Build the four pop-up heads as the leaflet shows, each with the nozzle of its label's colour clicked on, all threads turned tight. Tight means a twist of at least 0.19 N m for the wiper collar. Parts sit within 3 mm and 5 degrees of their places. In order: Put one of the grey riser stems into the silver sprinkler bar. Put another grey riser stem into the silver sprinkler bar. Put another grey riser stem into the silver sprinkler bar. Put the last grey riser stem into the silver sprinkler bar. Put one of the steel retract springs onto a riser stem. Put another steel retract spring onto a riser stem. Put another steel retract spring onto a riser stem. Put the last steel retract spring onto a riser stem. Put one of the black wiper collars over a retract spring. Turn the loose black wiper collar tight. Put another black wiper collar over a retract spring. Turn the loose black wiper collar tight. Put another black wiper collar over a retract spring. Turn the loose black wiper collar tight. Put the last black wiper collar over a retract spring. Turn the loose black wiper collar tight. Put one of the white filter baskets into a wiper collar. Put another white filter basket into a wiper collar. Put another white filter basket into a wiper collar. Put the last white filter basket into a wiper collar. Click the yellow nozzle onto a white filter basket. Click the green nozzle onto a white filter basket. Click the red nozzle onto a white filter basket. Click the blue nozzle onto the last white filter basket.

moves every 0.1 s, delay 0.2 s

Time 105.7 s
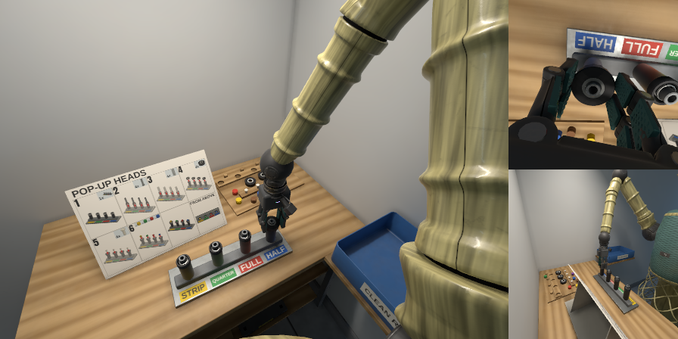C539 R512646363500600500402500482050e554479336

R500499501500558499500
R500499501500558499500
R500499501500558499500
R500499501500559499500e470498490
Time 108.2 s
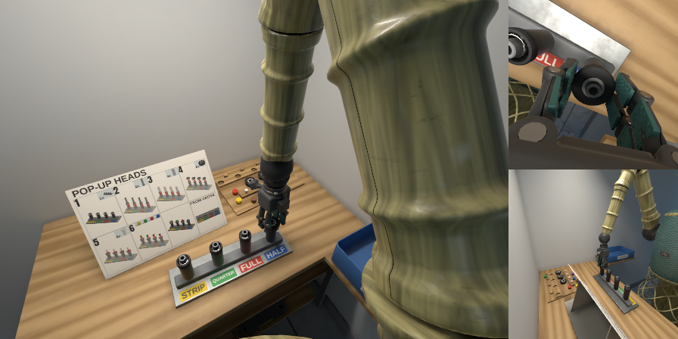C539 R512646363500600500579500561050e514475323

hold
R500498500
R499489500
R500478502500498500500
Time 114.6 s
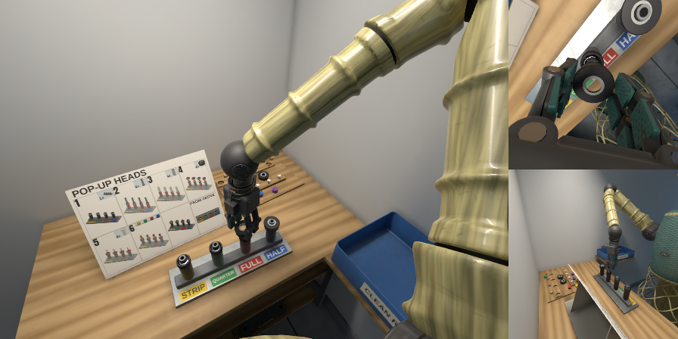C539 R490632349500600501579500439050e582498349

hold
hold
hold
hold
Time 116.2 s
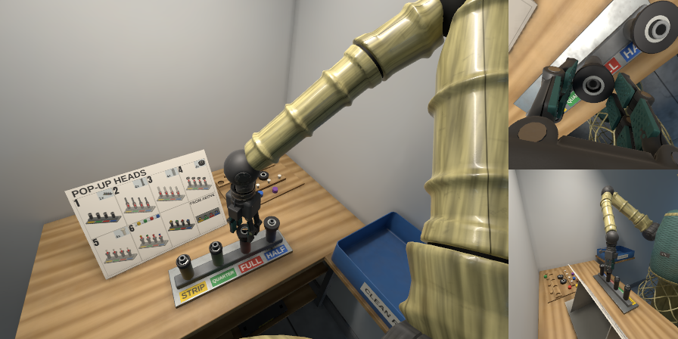C539 R491641353500600500584500447050e581503354

hold
hold
R499501500500523500500e493494497
R499501500500545500500
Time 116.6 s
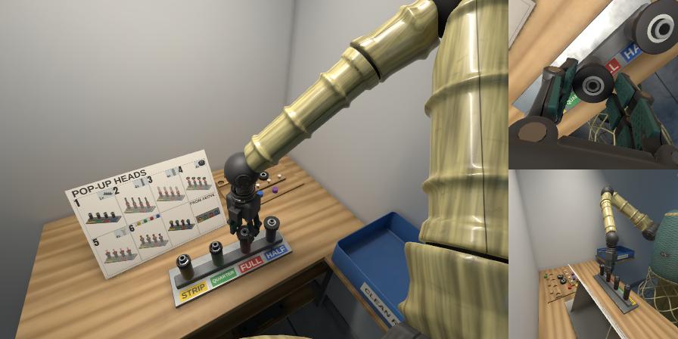C539 R491642353500600500585500447050e580504355

R499501500500553500500e480481491
R499501500500554500500
R499501500500555500500e474479488
R499501501500556499500
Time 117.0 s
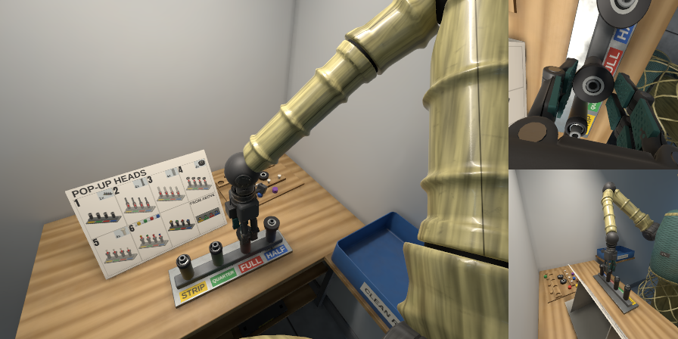C539 R491643353500600500537500407050e575499352

R499501501500557499500e467477484
R499501501500557499500
R499501501500557500500
R499501501500557500500e458478478
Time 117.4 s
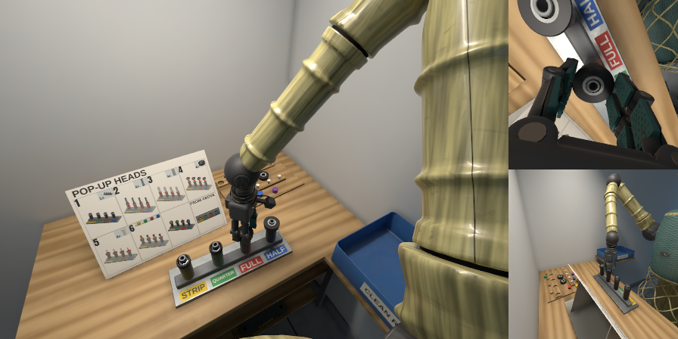C539 R491643353500600500456500410050e563489346

R499500501500557500500
R499500501500557500500e458483478
R499500501500557499500
R499500501501557499500e460488478
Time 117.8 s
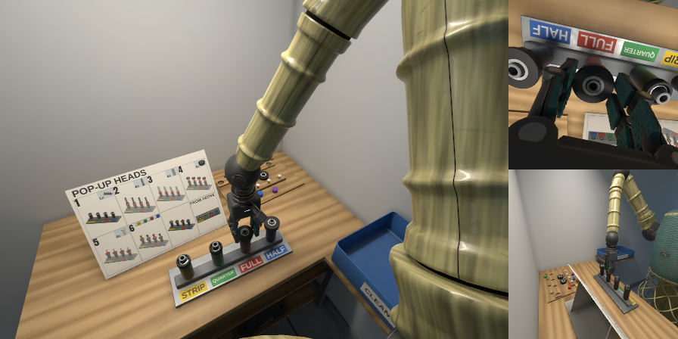C539 R491643352500600500407500464050e546480337

R499500501501557499500
R499500502501556499500
R500500502500556499500
R500500502500557499500
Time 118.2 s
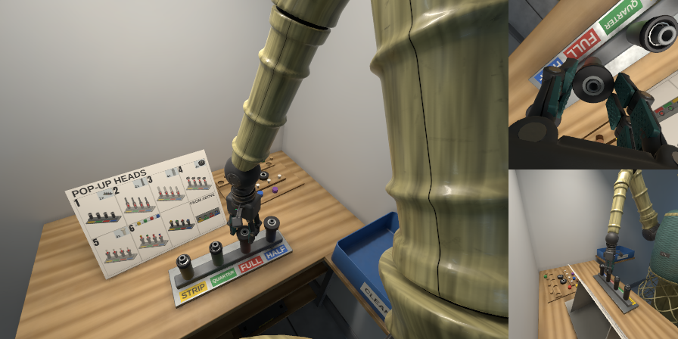C539 R491643352500600500417500555050e530475328

R500500502500557499500
R500500502500557499500e473498485
R500499502500557499500
R500499502500556500500
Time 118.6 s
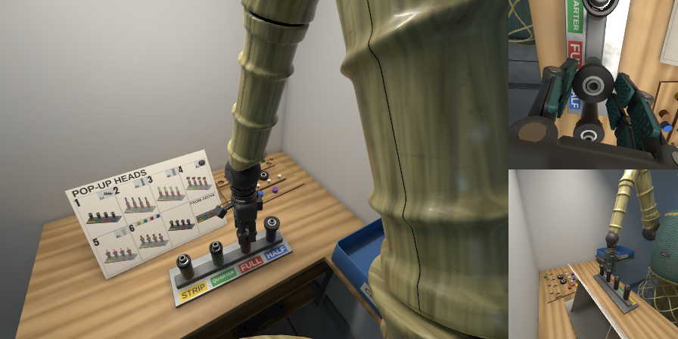C539 R491643352499600500476500597050e517473321

R500499502500556500500e475501486
R500499502500556500500
R500499502500549500500e477502487
R500499502501538500512
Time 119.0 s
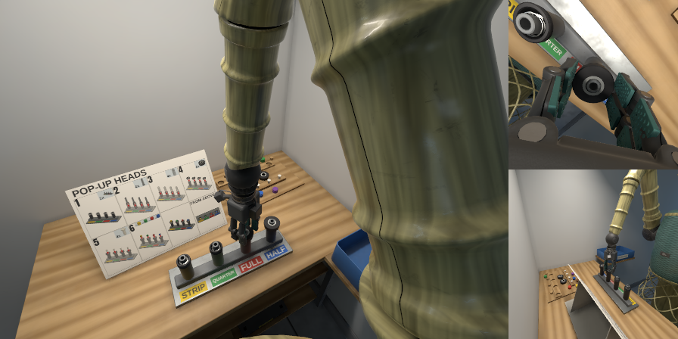C539 R491643352500600499565501576050e507473315

R500499502501523500500e480503488
hold
hold
R500500500500498500500
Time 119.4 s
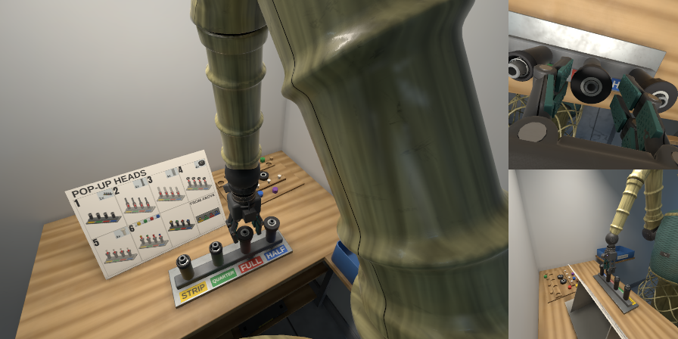C539 R491643353500600500593500538062e497474309

R500500500500481500500
R500500500500459499500
R500501500500447499500e526498516
R500501500499444500500
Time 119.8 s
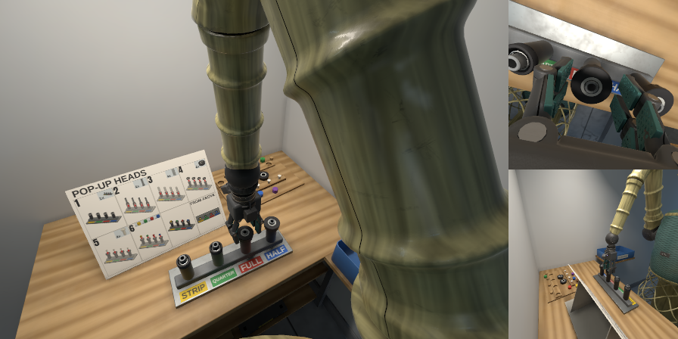C539 R491643353500600500583500556062e498474310

R500501500499443500500
R500501500500444500500
R499500499500444500500
R499500499500444500500
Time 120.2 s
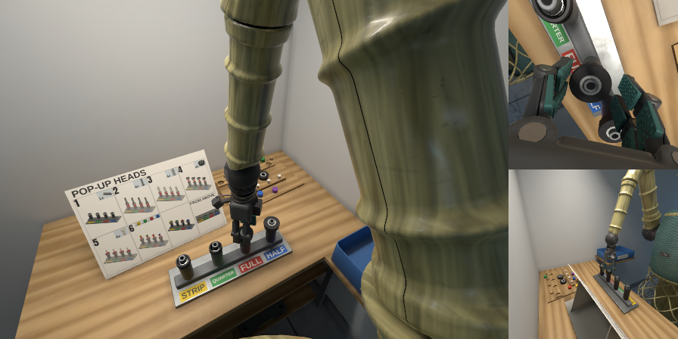C539 R491644353500600500513500599062e509473316

R500501499500444500500e526502516
R500501499500445500500
R500501500500445500500
R500501500500444500500
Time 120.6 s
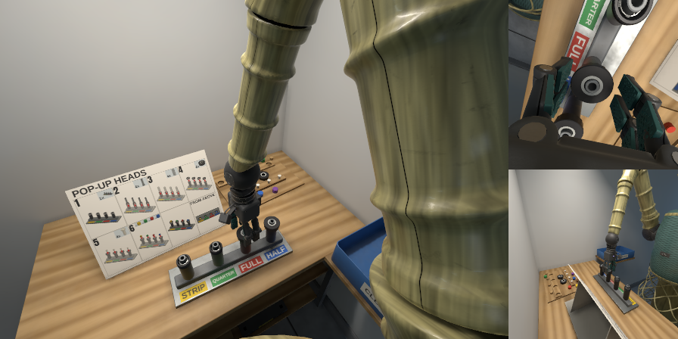C539 R491644353500600500443500582062e519474323

R499500500500444500500e533508519
R500500500500444500500
R500501500500444500500
R500501499500444500500e539516523
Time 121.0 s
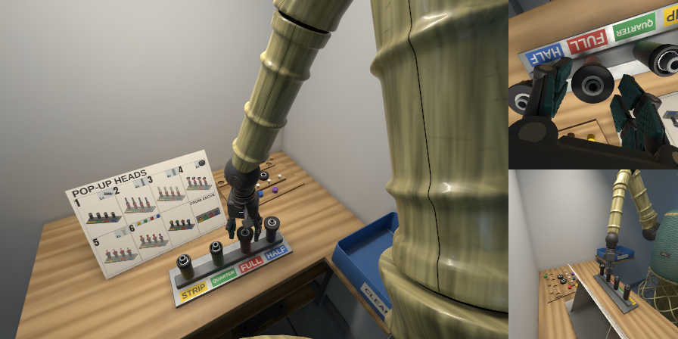C539 R491644353500600500400500501062e532476330

R499501499500445500500
R500501499500445500500e541521523
R500501500500444500500
R500501500500444500500e538524521
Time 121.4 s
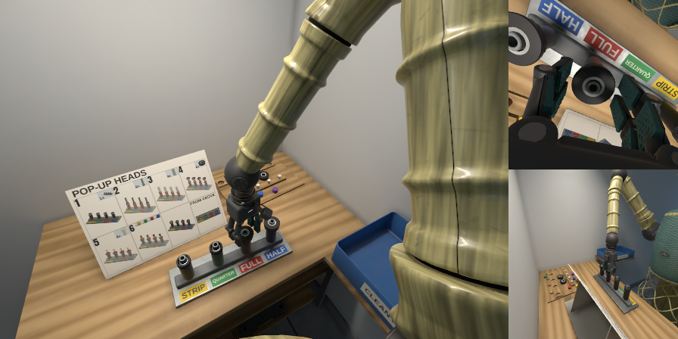C539 R491645353500600500426500433062e548482340

R499501499500444500500
R500501499500444500500e531524517
R500500500500445500500
R500501500500446500500e525522513
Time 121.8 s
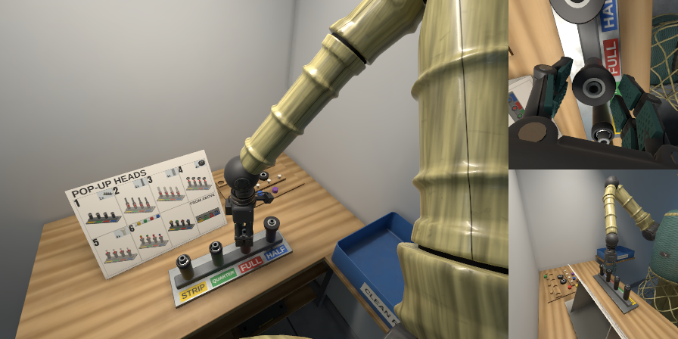C539 R491645353500600500512500401062e564492348

R499501500500453500500
R499501499500462500478
R500500499500476500500
R500499499
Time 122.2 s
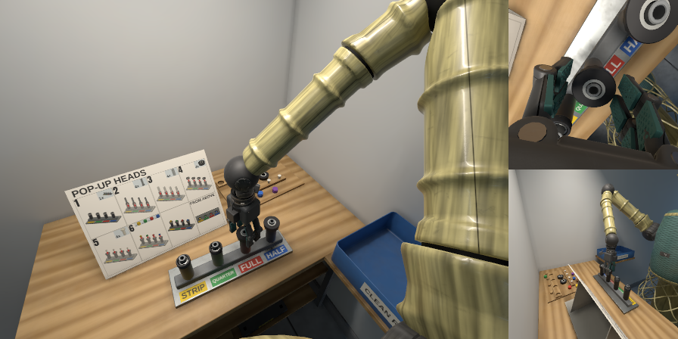C539 R491645353500600500576500435062e574501354

hold
hold
R499500500500516501500e498497498
R499500500500538500500
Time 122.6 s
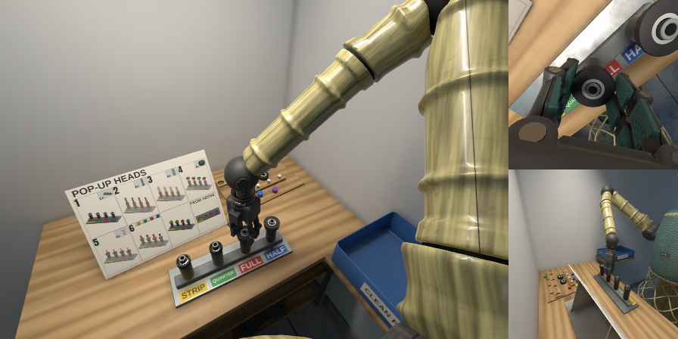C539 R491645353500600500585500447049e576503355

R499500500500551500500e483483491
R499500500500554500500
R499499500500554500500e475480488
R499499500500555499500
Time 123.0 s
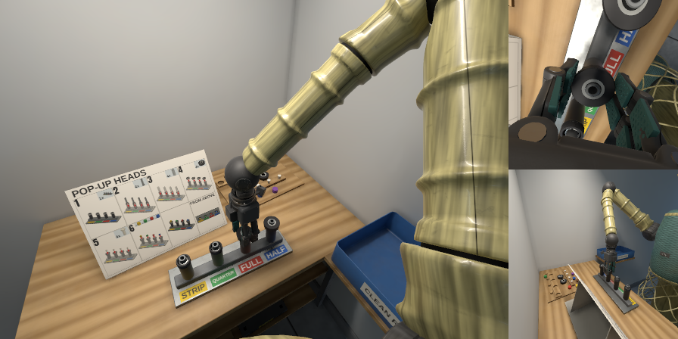C539 R491645353500600500543500410049e572499353

R499499501500557499500e468477483
R499499501500558499500
R499499501500559500500e461477479
R499499501500559499500
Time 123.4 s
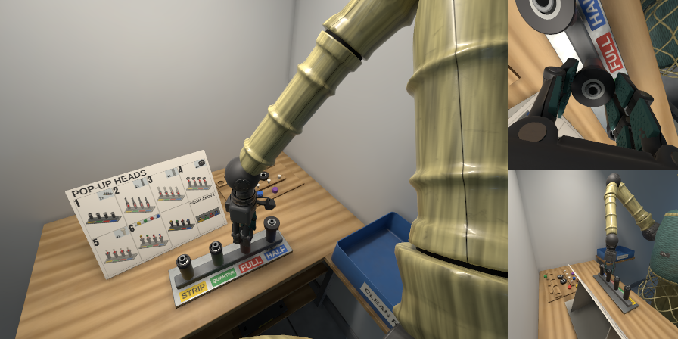C539 R491645353500600500461500408049e560489347

R499499501500559499500e458481477
R499499501501559500500
R499499501501559499500
R499498502500559499500e462489479
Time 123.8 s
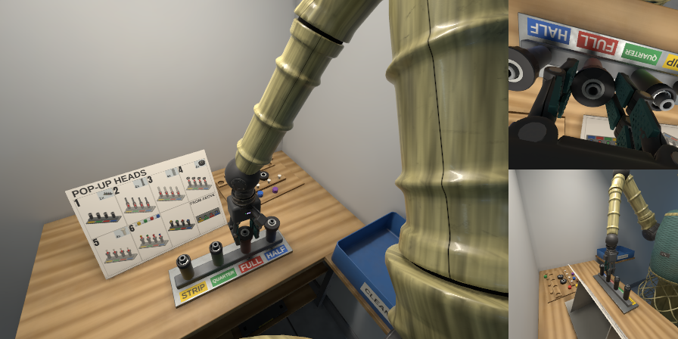C539 R491646352500600499408500461049e543481338

R500498502500559499500
R500498502501559499500e468493481
R500498502501560499500
R500498502500560499500
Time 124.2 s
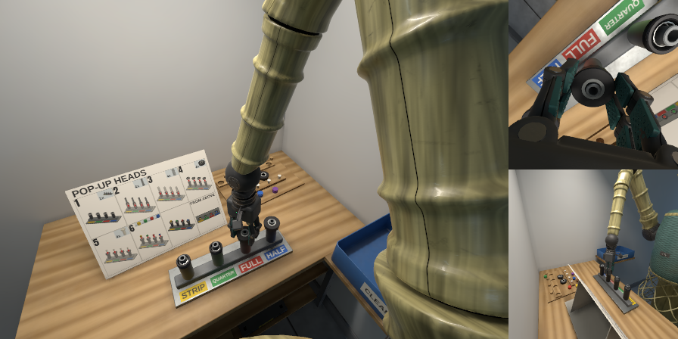C539 R491646352499600499417500556049e526476329

R500498502500559499500
R500498502500559499500
R500498502500559499500e475499485
R500498502500559500500
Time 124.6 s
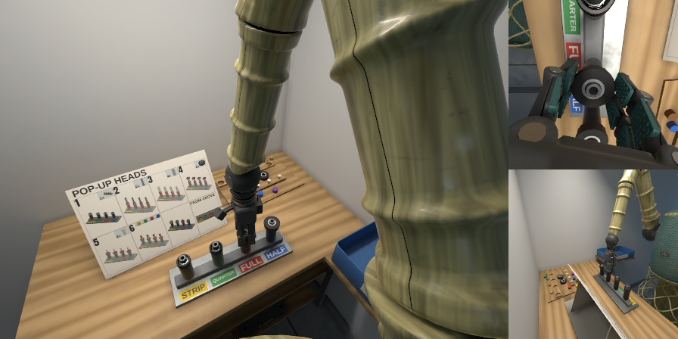C539 R491646352499600500492500600049e514475322

R500498502500559500500
R500498502500559500500
R500498502500552500500e477502484
R500498502500530500500
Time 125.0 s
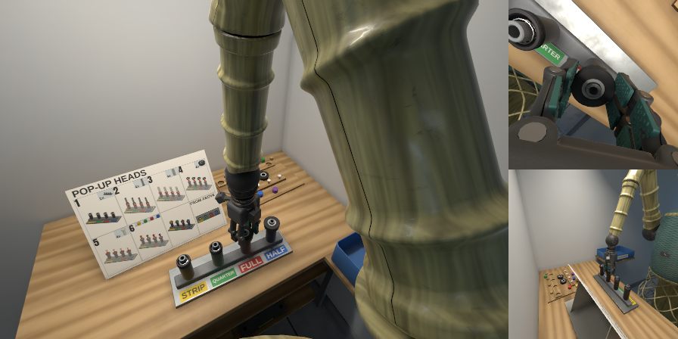C539 R491646352500600500564500577049e504475316

R500498502500510500500
hold
hold
R500500500500500500500
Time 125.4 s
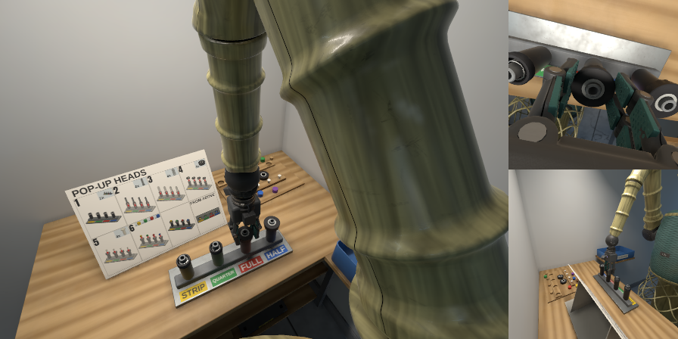C539 R491646352500600500593500538049e497476312

hold
hold
hold
R500500500500500500500
hold
hold
hold
R500500500500500500513
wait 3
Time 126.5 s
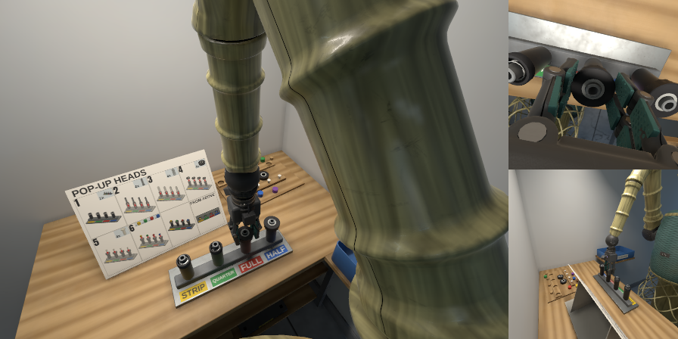C539 R491646352500600500593500537055e497476312

R500500499500498500500
R500499500500480500500
R500498502500458500500
R500498502500447500500
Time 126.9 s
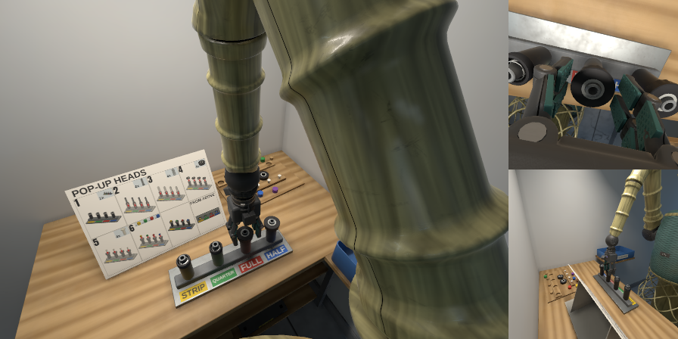C539 R491646352500600500592500538062e497476312

R500499501500444500500e525497514
R499499500500444500500
R500500500500444500500
R500500499500444500500
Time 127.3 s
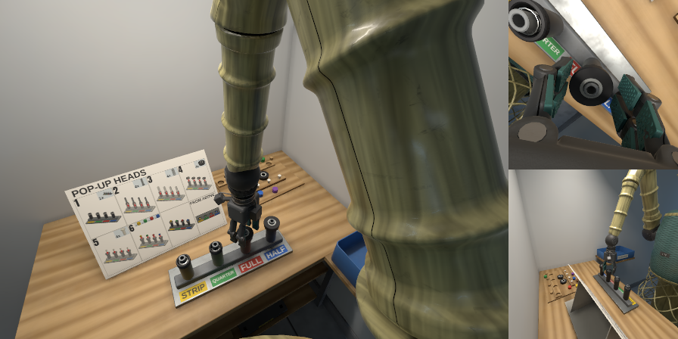C539 R491646353500600500553500585062e506474317

R499500499500444500500e525501514
R500500500500444500500
R500500500500444500500
R500500500500445500500
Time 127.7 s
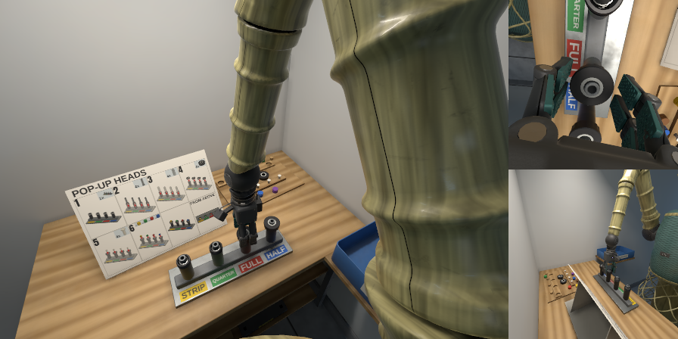C539 R491646353500600500461500592062e516475323

R500500499500445500500e531506517
R500500499500444500500
R500500500500444500500
R499500500500444500500e538512522
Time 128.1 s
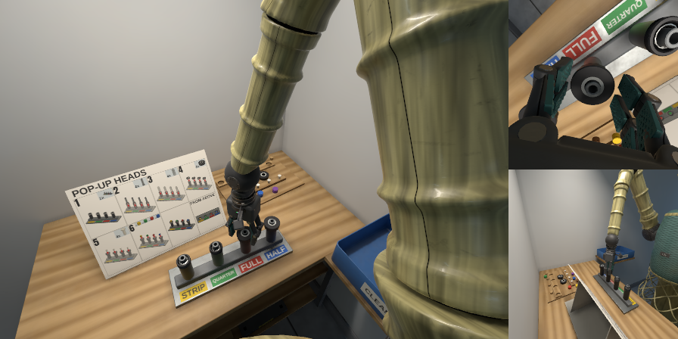C539 R491645353500600500405500532062e528476329

R499500499500444500500
R500500500500445500500e542519523
R500500500500445500500
R500500500500444500500e540523521
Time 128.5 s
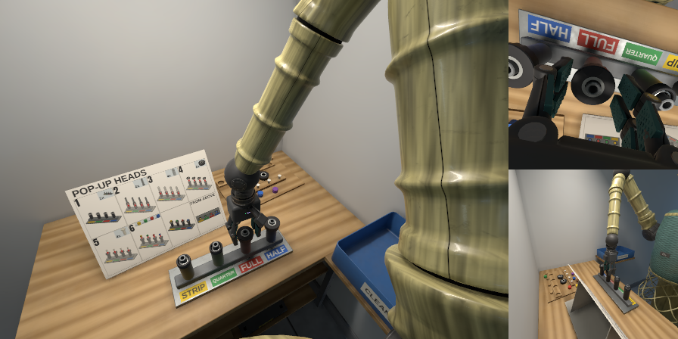C539 R491645353500600500409500459062e544481338

R500501499500444500500
R500500499500444500500e534524518
R500500499500444500500
R500500500500445500500e527522514
